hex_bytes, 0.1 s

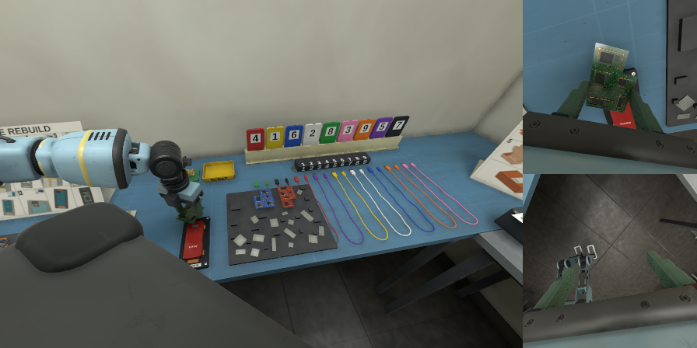R 458 239 -44, 0 100 0, 88 0 -48, 110. L -226 492 357, 0 100 1, 95 0 -30, 63. Base. Head 29 43. Camera 1380, 0 68 73, 100 0 0

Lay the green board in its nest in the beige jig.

8008008008008008000008008008008008008007597C588281A800800
